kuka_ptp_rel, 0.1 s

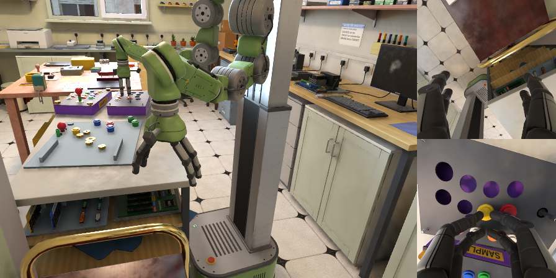R joints 43 2 59 46 129 136 -3, 428 -516 74, 0 -1 -100, 1 100 -1, 9, tips 18 -12 146, 18 13 145, -18 8 145, -18 -10 145. L joints 38 -13 82 44 117 151 -139, 415 464 138, 0 0 -100, 79 -62 0, 126, tips 18 74 147, 18 -74 147, -18 -74 147, -18 74 147. Torso joints 752. Base. Camera 536 1050 494, -33 -85 -41, -94 34 3

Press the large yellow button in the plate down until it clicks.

R: PTP_REL {A1 0.02, A2 0.17, A3 -0.76, A4 0.15, A5 0.49, A6 -0.73, A7 0.48}
R: GRIP(0.0)
R: SET_thumb({thumb_x 0.0, thumb_y 2.6, thumb_z -1.1})
R: SET_index({index_x 0.0, index_y -3.5, index_z -1.7})
R: SET_middle({middle_x 0.0, middle_y -3.8, middle_z -2.1})
R: SET_ring({ring_x 0.0, ring_y 3.8, ring_z -1.6})
L: PTP_REL {A1 -0.09, A2 0.06, A3 -0.01, A4 -0.05, A5 -0.06, A6 0.02, A7 0.05}
